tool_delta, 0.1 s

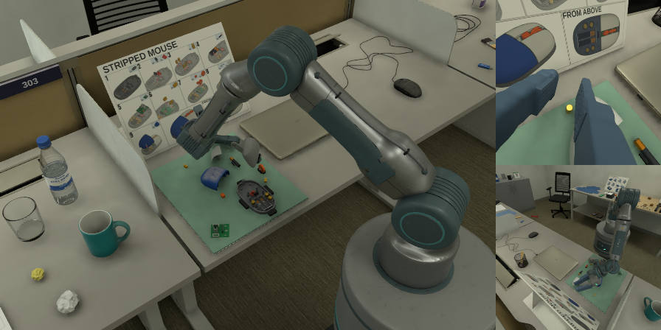R -136 922 1125, 6 57 82, 99 7 -13, 26. Base. Camera 981, -2 69 73, 100 3 0

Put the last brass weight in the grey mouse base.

R496499507508505476500 B500500500
